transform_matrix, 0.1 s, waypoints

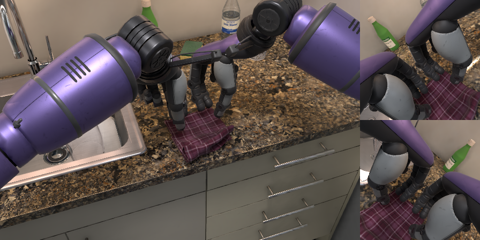R 862 -23 57, -14 8 -99, 89 45 -8, 30, tips 26 54 218, 41 110 219, 11 110 219, -17 71 115, -37 68 105. L 843 76 55, -10 -12 -99, -99 11 9, 30, tips 26 -54 217, 41 -110 220, 11 -110 219, -17 -70 116, -37 -68 104. Camera 113 202 713, 73 -13 -67, -21 -98 -4
right matrix: -0.441 0.887 -0.136 0.862 0.887 0.454 0.084 -0.023 0.136 -0.083 -0.987 0.057; gripper: 0.030; thumb: 0.026 0.054 0.218; index: 0.041 0.110 0.219; middle: 0.011 0.110 0.219; ring: -0.017 0.071 0.115; little: -0.037 0.068 0.105
left matrix: -0.096 -0.990 -0.099 0.843 -0.987 0.108 -0.121 0.076 0.131 0.086 -0.988 0.055; gripper: 0.030; thumb: 0.026 -0.054 0.217; index: 0.041 -0.110 0.220; middle: 0.011 -0.110 0.219; ring: -0.017 -0.070 0.116; little: -0.037 -0.068 0.104

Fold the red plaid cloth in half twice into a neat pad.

right matrix: -0.436 0.893 -0.108 0.862 0.891 0.446 0.090 -0.024 0.129 -0.057 -0.990 0.052; little: -0.037 0.068 0.104
left matrix: -0.091 -0.993 -0.070 0.844 -0.987 0.099 -0.126 0.076 0.132 0.058 -0.990 0.051; thumb: 0.026 -0.053 0.218; index: 0.042 -0.110 0.219; middle: 0.012 -0.110 0.219; ring: -0.017 -0.070 0.115; little: -0.037 -0.069 0.103
